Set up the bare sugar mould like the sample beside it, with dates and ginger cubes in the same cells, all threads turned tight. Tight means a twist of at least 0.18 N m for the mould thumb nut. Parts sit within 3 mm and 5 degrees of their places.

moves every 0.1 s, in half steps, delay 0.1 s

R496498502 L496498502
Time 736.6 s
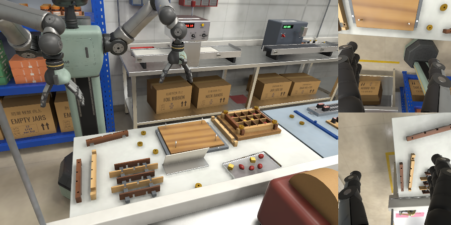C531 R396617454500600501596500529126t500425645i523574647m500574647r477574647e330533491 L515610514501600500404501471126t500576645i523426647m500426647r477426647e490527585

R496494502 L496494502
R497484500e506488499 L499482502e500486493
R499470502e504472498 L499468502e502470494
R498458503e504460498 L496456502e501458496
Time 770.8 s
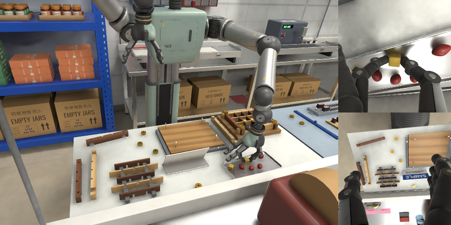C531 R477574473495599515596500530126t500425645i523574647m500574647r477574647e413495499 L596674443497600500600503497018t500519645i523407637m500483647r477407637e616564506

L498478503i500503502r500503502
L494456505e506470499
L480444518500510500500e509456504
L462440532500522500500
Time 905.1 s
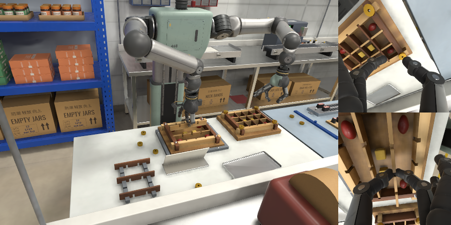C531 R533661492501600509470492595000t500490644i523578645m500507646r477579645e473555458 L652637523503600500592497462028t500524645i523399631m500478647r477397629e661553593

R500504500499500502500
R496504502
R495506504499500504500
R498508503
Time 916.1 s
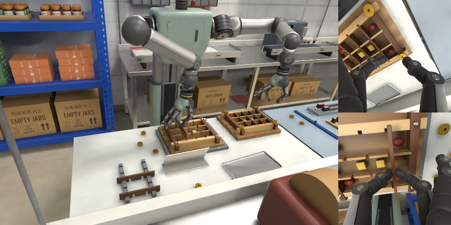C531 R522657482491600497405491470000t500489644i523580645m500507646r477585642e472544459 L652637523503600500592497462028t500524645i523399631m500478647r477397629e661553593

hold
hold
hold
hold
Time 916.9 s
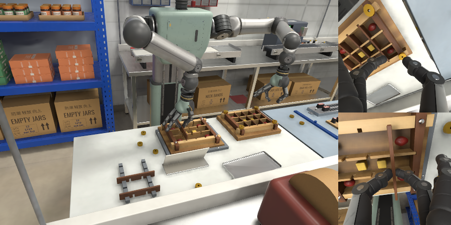C531 R523659482491600500405491470000t500489644i523580645m500507646r477585642e473546458 L652637523503600500592497462028t500524645i523399631m500478647r477397629e661553593

R499502502
R499502502
R496502502
R494502501
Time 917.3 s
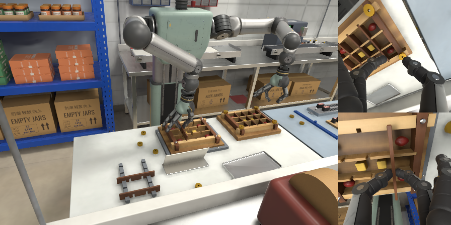C531 R523660482490600501405491469000t500489644i523580645m500507646r477585642e473547458 L652637523503600500592497462028t500524645i523399631m500478647r477397629e661553593

R494504501
R499504502
R500504503
R500506503498500499500
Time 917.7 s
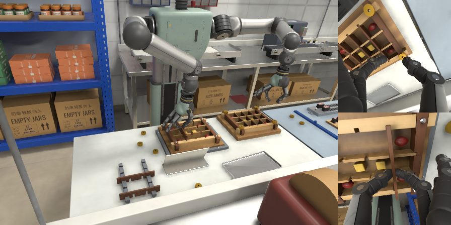C531 R522661482490600501405491469000t500489644i523580645m500507646r477585642e473548458 L652637523503600500592497462028t500524645i523399631m500478647r477397629e661553593

R497498500500500500500
hold
hold
hold
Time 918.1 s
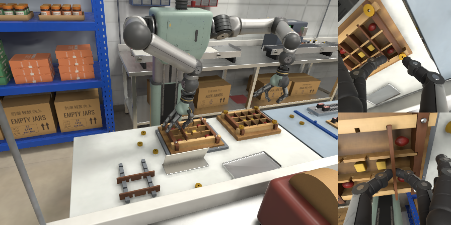C531 R523661482490599501405491469000t500489644i523580645m500507646r477585642e473548458 L652637523503600500592497462028t500524645i523399631m500478647r477397629e661553593

hold
hold
R499492502
R500486503
hold
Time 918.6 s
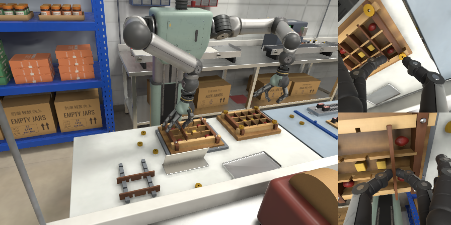C531 R523660482490600501405491469000t500489644i523580645m500507646r477585642e473547458 L652637523503600500592497462028t500524645i523399631m500478647r477397629e661553593

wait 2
R499498502
R499496502
hold
R497500500
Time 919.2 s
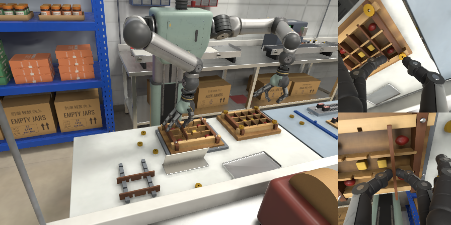C531 R523659482490599501405491469000t500489644i523580645m500507646r477585642e473547458 L652637523503600500592497462028t500524645i523399631m500478647r477397629e661553593

R497502500
R496502499
R497502500
R500502503
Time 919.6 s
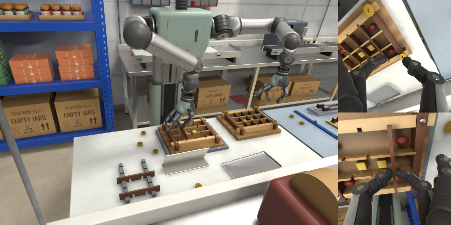C531 R523659482490599501405491469000t500489644i523580645m500507646r477585642e473547458 L652637523503600500592497462028t500524645i523399631m500478647r477397629e661553593

R502502504
R499504502
R494506501
R493504500
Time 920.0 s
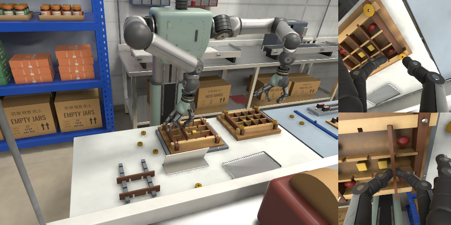C531 R523660482490599501405491469000t500489644i523580645m500507646r477585642e474548458 L652637523503600500592497462028t500524645i523399631m500478647r477397629e661553593

R496504502498500499500
R499504504497500498500
R499506504494500498500
R499508502
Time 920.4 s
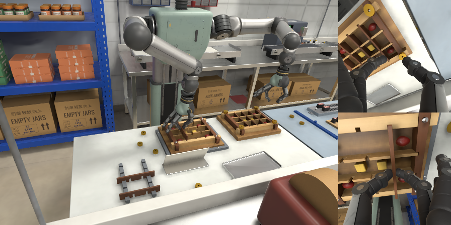C531 R523661482491600500405491470000t500489644i523580645m500507646r477585642e473548458 L651637523503600500592497462028t500524645i523399631m500478647r477397629e661553593

R497510500497500498500
R496510499
R496508499
R497498500
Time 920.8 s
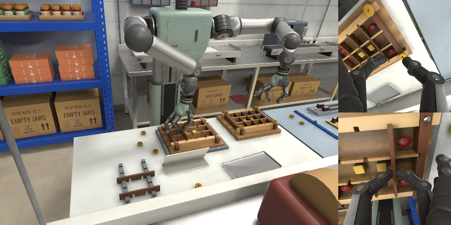C531 R523663483492600497405491470000t500489644i523580645m500507646r477585642e474550458 L652637523503600500592497462028t500524645i523399631m500478647r477397629e661553593

R496500499
hold
R497500500
hold
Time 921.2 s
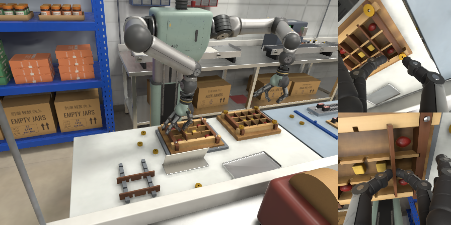C531 R522663483492600497405491470000t500489644i523580645m500507646r477585642e474550458 L652637523503600500592497462028t500524645i523399631m500478647r477397629e661553593

hold
R497500500502500501500
R498490499509500504500
R498480499516498505500
R498484499513498502500
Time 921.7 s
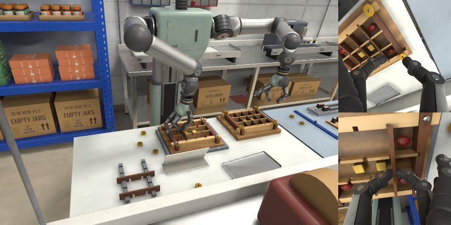C531 R523662482490599502405491469000t500489644i523580645m500507646r477585642e473550458 L652637523503600500592497462028t500524645i523399631m500478647r477397629e661553593

hold
hold
hold
hold
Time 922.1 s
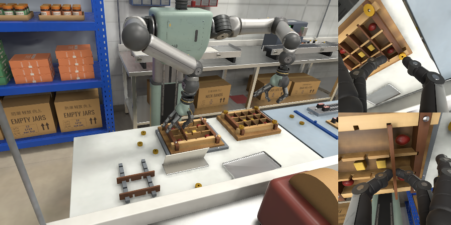C531 R522661482489599506406492468000t500489644i523580645m500507646r477585642e472549458 L652637523503600500592497462028t500524645i523399631m500478647r477397629e661553593

hold
R496500502
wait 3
R497498500496500499500
R496498502487502498500
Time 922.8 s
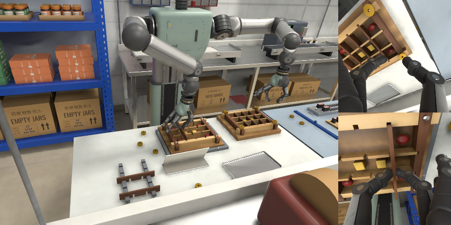C531 R522661482489599506406492468000t500489644i523580645m500507646r477585642e472549458 L652637523503600500592497462028t500524645i523399631m500478647r477397629e661553593

R495502504487502498500
R498506503493500500500
R499506502
R499504502
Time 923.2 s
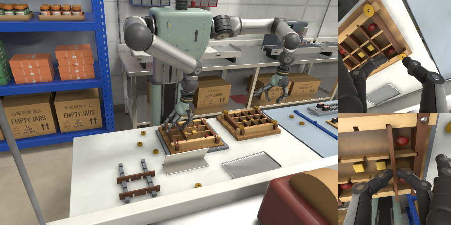C531 R522662482490599498405490469000t500489644i523580645m500507646r477585642e474549458 L652637523503600500592497462028t500524645i523399631m500478647r477397629e661553593

R498502503
R496502505
R495504504
R493504500
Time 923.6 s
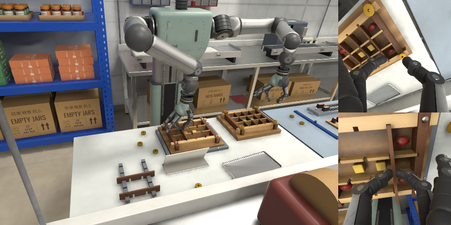C531 R522662483490599498405490469000t500489644i523580645m500507646r477585642e474549458 L652637523503600500592497462028t500524645i523399631m500478647r477397629e661553593

R499498502
hold
hold
hold
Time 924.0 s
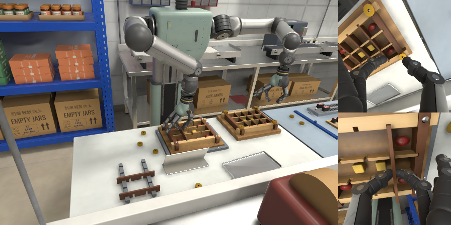C531 R522662483490599499405490469000t500489644i523580645m500507646r477585642e474549458 L652637523503600500592497462028t500524645i523399631m500478647r477397629e661553593

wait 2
R498486503491502496500
R499474504483502493500
R499478504486502495500
R499492502
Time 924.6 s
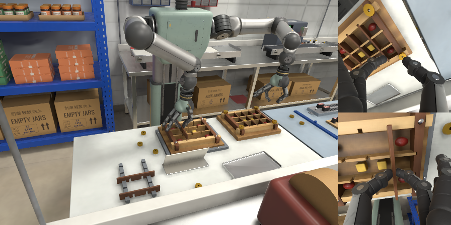C531 R523659483493599491405491471000t500489644i523580645m500507646r477585642e475547458 L652637523503600500592497462028t500524645i523399631m500478647r477397629e661553593

hold
hold
R497500500502500501500
R497498500509500504500
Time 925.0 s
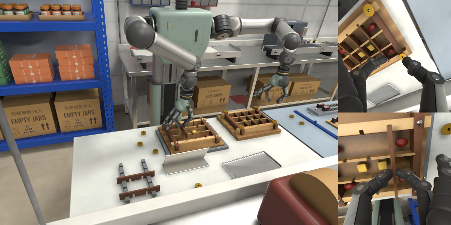C531 R523659483493599490405490472000t500489644i523580645m500507646r477585642e475547459 L652637522503600500592497462028t500524645i523399631m500478647r477397629e661553593

R498498499517498507500
R500500497515498506500
R498504499
R496504499
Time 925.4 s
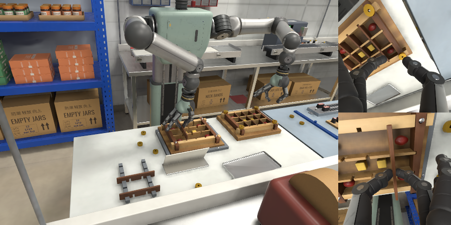C531 R523659482489599500405489470000t500489644i523580645m500507646r477585642e474547458 L652637523503600500592497462028t500524645i523399631m500478647r477397629e661553593

R494502501
R498500503
R502502504
R502504501
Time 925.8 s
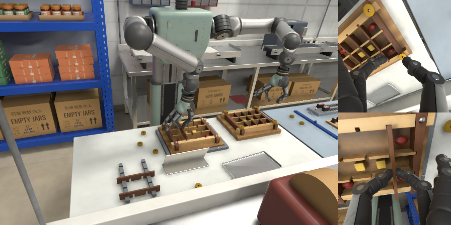C531 R523660482489599500405489470000t500489644i523580645m500507646r477585642e474548458 L652637523503600500592497462028t500524645i523399631m500478647r477397629e661553593

R497504500
R494504498m500482491
R494504498498500499500
R498504503497500498500
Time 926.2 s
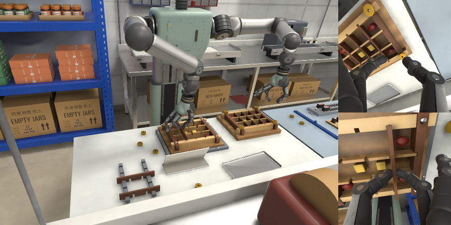C531 R523661482489599500405489470000t500489644i523580645m500507646r477585642e474549458 L652637523503600500592497462028t500524645i523399631m500478647r477397629e661553593

R501506508496500499500
R501508506496500499500
R497508500496500499500
R496508499
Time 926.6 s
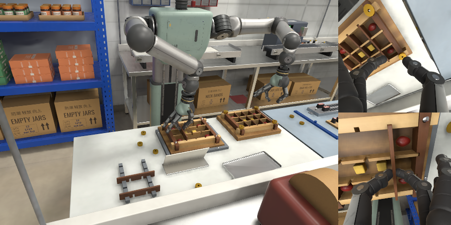C531 R523663483489599497405489470000t500489644i523580645m500507646r477585642e476550458 L652637523503600500592497462028t500524645i523399631m500478647r477397629e661553593

R493510500498500499500
R496508499
R500504500
hold
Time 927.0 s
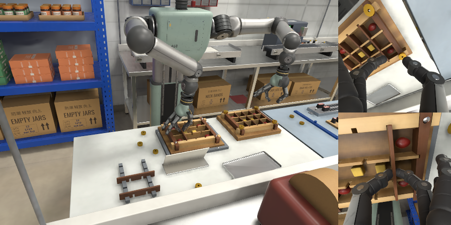C531 R523664482490599496405489470000t500489644i523580645m500507646r477585642e476551458 L652637523503600500592497462028t500524645i523399631m500478647r477397629e661553593

R497500500
hold
hold
hold
hold
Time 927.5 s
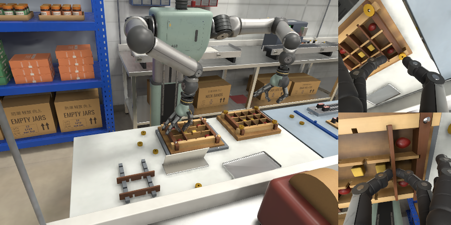C531 R523664482490599496405489470000t500489644i523580645m500507646r477585642e476551458 L652637523503600500592497462028t500524645i523399631m500478647r477397629e661553593

hold
R500494500498500499500
R500488503495498496500
hold
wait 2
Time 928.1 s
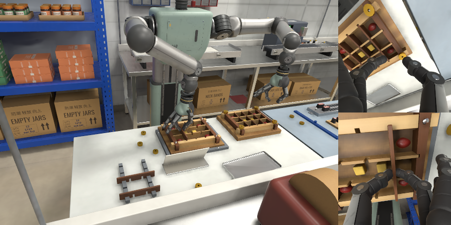C531 R523663482491599493405490470000t500489644i523580645m500507646r477585642e476550458 L652637523503600500592497462028t500524645i523399631m500478647r477397629e661553593

hold
R499498502
R499498502500500497500
R499502502
R497506500498500499500
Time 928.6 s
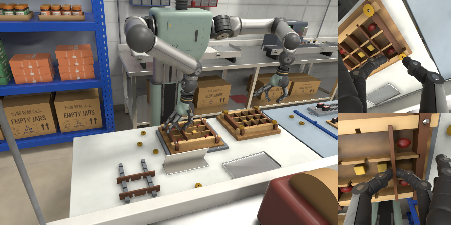C531 R523663482492599493405490470000t500489644i523580645m500507646r477585642e476550458 L652637523503600500592497462028t500524645i523399631m500478647r477397629e661553593

R499506502
R503502502
R500502503
R496502502
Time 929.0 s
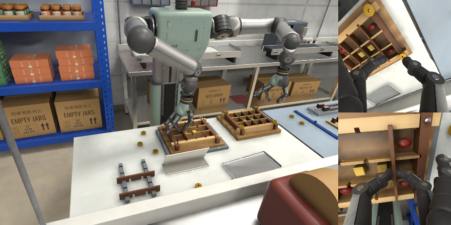C531 R523664483492599493405490470000t500489644i523580645m500507646r477585642e476551458 L652637523503600500592497462028t500524645i523399631m500478647r477397629e661553593

R494504501
R494504498
R497502498
R501502498
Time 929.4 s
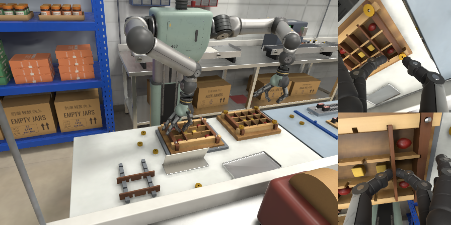C531 R523665482492599493405490470000t500489644i523580645m500507646r477585642e476551458 L652637523503600500592497462028t500524645i523399631m500478647r477397629e661553593

R500502500
R499502502
R498504503
R499504502t500510496m500481490
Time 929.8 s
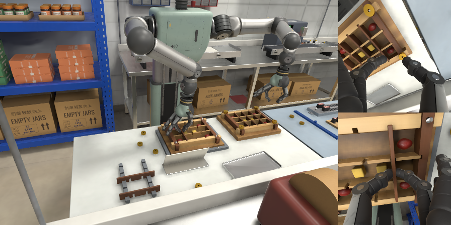C531 R523666482492599493405490470000t500489644i523580645m500507646r477585642e476552458 L652637523503600500592497462028t500524645i523399631m500478647r477397629e661553593

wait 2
Rt500508497m500485493
Rt500503499m500495498
Rt500499500m500501500
hold
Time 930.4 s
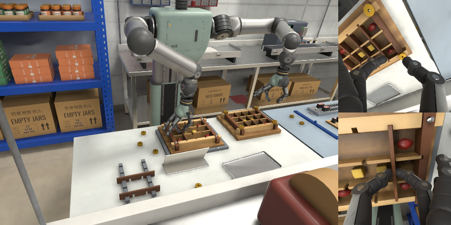C531 R523666482492599493405490470002t500489644i523580645m500508647r477585642e476552458 L652637523503600500592497462028t500524645i523399631m500478647r477397629e661553593

Rt500499500
Rt500499500m500500499
Rt500497500m500502500
hold
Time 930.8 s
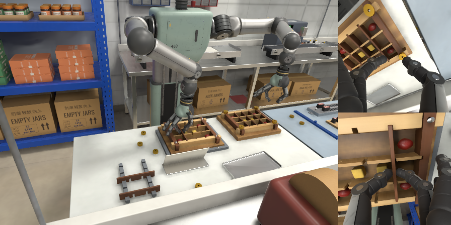C531 R523666482492599493405490470005t500487644i523580645m500510646r477585642e476552458 L652637523503600500592497462028t500524645i523399631m500478647r477397629e661553593

Rm500502500
Ri500509495m500503500r500507495
R496496502i500513492r500512491
R494478498i500514492r500513490
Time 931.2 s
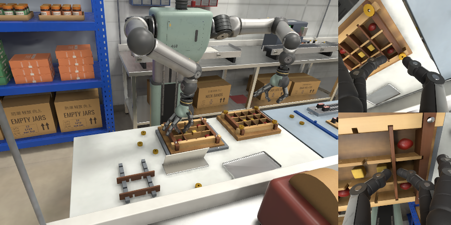C531 R523666482492599493405490470010t500485644i523584643m500512646r477588640e476552458 L652637523503600500592497462028t500524645i523399631m500478647r477397629e661553593

R491458491t500498500i500513491m500503500r500511492
R480450473501508498500t500496501i500511492m500504500r500507494
R464456451503522500500i500507494r500504497
R446466424503546500500r500501499
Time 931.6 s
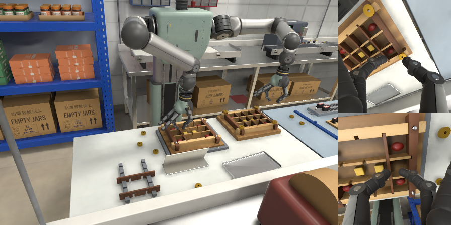C531 R520658478492599494404491474015t500483645i523600632m500516647r477601631e471547458 L652637523503600500592497462028t500524645i523399631m500478647r477397629e661553593

R437480407500564500500i500503497r500503497
R431490398500574500500i500504496r500502498
R429494394501578498500r500502498e427502509
R426496394501580498500i500503498r500503497e436504510
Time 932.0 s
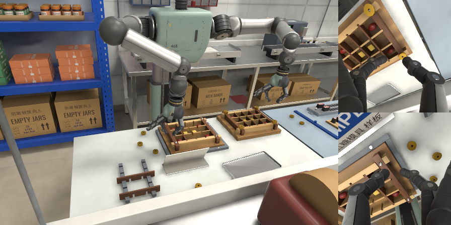C531 R506654458490600499403491523018t500481645i523600632m500517647r477600631e452545459 L651637522503600500592497462028t500524645i523399631m500478647r477397629e661553593

R427498393501580498500
R429500397501578498500i500503497
R426500394500580497500
R431504401498572499500i500501499
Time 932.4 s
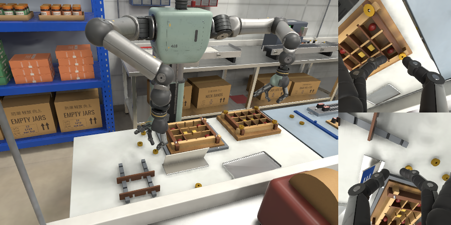C531 R491654434493600506434491574018t500481645i523602630m500517647r477601631e439547461 L652637523503600500592497462028t500524645i523399631m500478647r477397629e661553593

R435508406500564500500
R448514422500542497500
R459522441498520499500
R473528466
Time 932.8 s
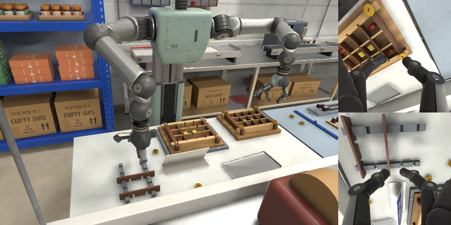C531 R477657415497600508469491595018t500481645i523603629m500517647r477601631e437551461 L651637522503600500592497462028t500524645i523399631m500478647r477397629e661553593

R488528486
R497516498498500499500
R499504502
hold
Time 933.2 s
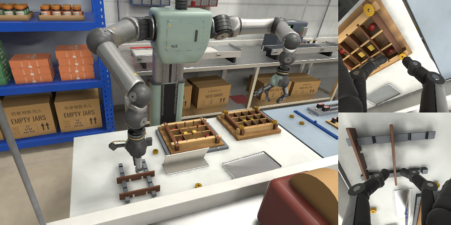C531 R475662412497600508470492595018t500481645i523603629m500517647r477601631e439555460 L652637522503600500592497462028t500524645i523399631m500478647r477397629e661553593

hold
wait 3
R500498503
hold
R499498502
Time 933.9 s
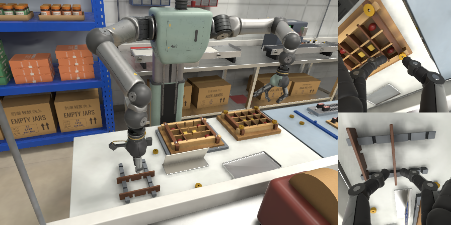C531 R475662412497600508470492595018t500481645i523603629m500517647r477601631e439555461 L651637523503600500592497462028t500524645i523399631m500478647r477397629e661553593

hold
hold
R495514504
R492530504
R493538503
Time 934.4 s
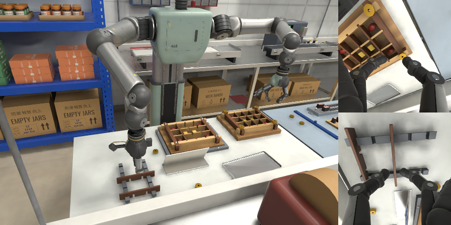C531 R475664412497600508470492595018t500481645i523603629m500517647r477601631e439556460 L652637523503600500592497462028t500524645i523399631m500478647r477397629e661553593

R496540502
R496534502
R496526502500500500500
R499512502
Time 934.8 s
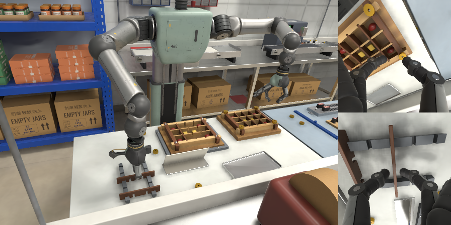C531 R474672412497600508470492595018t500481645i523603629m500517647r477601631e441561460 L651637522503600500592497462028t500524645i523399631m500478647r477397629e661553593

hold
R499498502
Rt500502500m500498500r500502498
Rt500506500m500495500
hold
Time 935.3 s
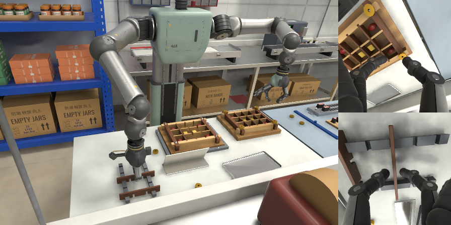C531 R474673412497600508470492595017t500482645i523603629m500516647r477600631e441562460 L651637523503600500592497462028t500524645i523399631m500478647r477397629e661553593

Rt500506500m500495500
Rt500506500m500495500
Rt500506500m500495500
Rt500506500m500495500
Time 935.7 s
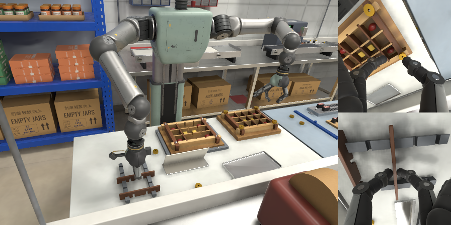C531 R474673412497600508470492595004t500489645i523603629m500511647r477600632e441562460 L651637523503600500592497462028t500524645i523399631m500478647r477397629e661553593

Rt500503499m500495498
Rt500507496i500496504m500488494r500500499
Rt500511494i500494505m500481490r500497502
Rt500512494i500494505m500481490r500495504
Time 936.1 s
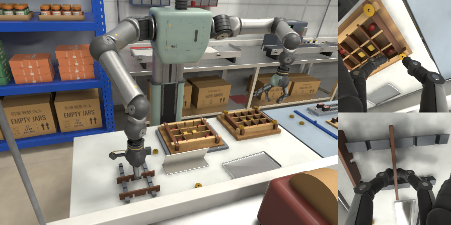C531 R474673412497600508470492595001t500490645i523601630m500509647r477598633e441562460 L651637523503600500592497462028t500524645i523399631m500478647r477397629e661553593

Rt500513494i500494505m500480490r500495504
Ri500494505r500497502
Ri500493505r500498502
Ri500494504r500498501
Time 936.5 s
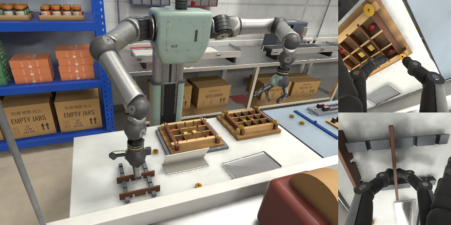C531 R474673412497600508470492595000t500491645i523594637m500509646r477591639e441562460 L651637523503600500592497462028t500524645i523399631m500478647r477397629e661553593

R499494502
R499476502i500495503e502484497
R498454503e496466499
R500432507499502502500i500495503r500503498e489458502
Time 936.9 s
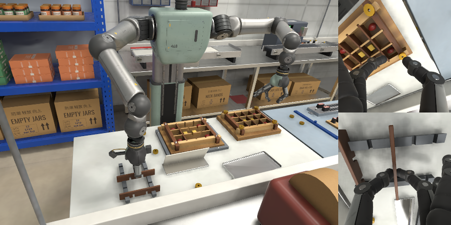C531 R474670412497600508469492595000t500491645i523588641m500509646r477585642e441560460 L651637522503600500592497462028t500524645i523399631m500478647r477397629e661553593

R508418513499506502500
R523414529500516500500
R538420547502528501500
R550438561502538501500
